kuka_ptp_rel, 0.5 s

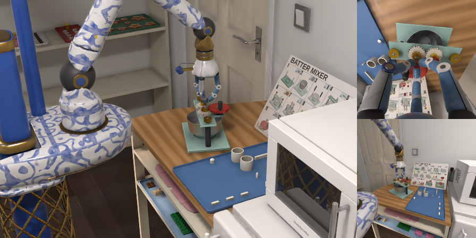R joints 4 24 -2 110 0 46 -52, 487 -48 970, 0 -1 -100, 70 72 -1, 9, tips 0 -12 146, 12 6 146, -10 6 146. Torso joints 564. Base. Camera -266 -1564 1753, 35 82 -45, 91 -41 -4

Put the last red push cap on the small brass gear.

PTP_REL {A1 1.22, A2 0.53, A3 0.52, A4 0.74, A5 1.25, A6 -0.97, A7 -1.61}
GRIP(0.0)
